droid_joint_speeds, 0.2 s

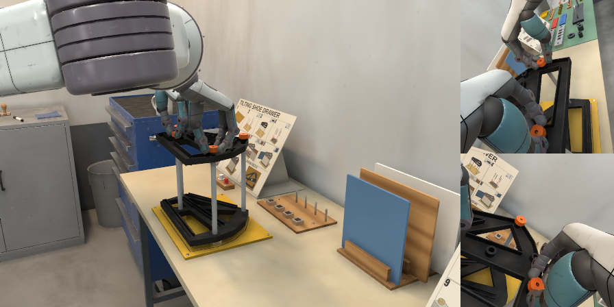R joints 128 48 -102 122 61 -74 79, 680 -108 277, -1 1 -100, 100 2 0, 15, tips 21 40 153, 33 77 154, 8 75 154. L joints 122 52 -95 118 89 -53 10, 644 76 278, 0 1 -100, -54 84 1, 15, tips 22 -41 153, 34 -75 154, 9 -77 154. Torso joints 466. Base. Camera 330 -981 547, 40 87 -30, 91 -42 -1

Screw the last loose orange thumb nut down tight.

[-0.01, -0.35, 0.00, -0.10, 0.05, -0.87, 1.29, 1.00, 0.001, 0.016, -0.010, 0.001, -0.010, -0.001, 0.000, -0.009, -0.005, -0.40, -0.12, 0.46, -0.43, 0.97, -0.39, -1.92, 1.00, 0.000, 0.000, 0.000, 0.000, 0.000, 0.000, 0.000, 0.000, 0.000, 0.003, 0.000, 0.000, 0.00]
